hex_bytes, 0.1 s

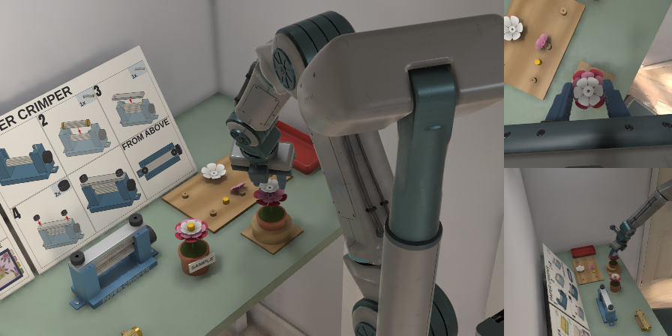R -10 1020 1234, 11 92 39, 97 -1 -25, 39. Camera 1158, -3 62 78, 100 4 0

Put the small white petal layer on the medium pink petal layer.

7FA803814800800800AC8
